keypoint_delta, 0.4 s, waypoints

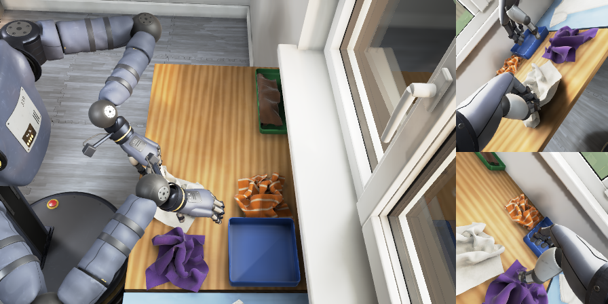R -27 972 511, 0 100 0, 95 0 32, 70, tips 15 4 125, 21 89 126, 4 89 125, -12 90 121, -27 91 108. L -178 1010 653, 7 100 -3, -91 8 41, 0, tips 16 -39 125, 22 -51 126, 4 -47 126, -13 -47 122, -27 -49 109. Base. Camera 1846, 4 80 59, 100 -5 0

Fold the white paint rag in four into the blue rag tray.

R500500499496500501504500504t500500500i500500500m500500500r500500500l500500499 L501501518501500501501500501t505459477i495524488m501511493r500499500l500500500 B500500500
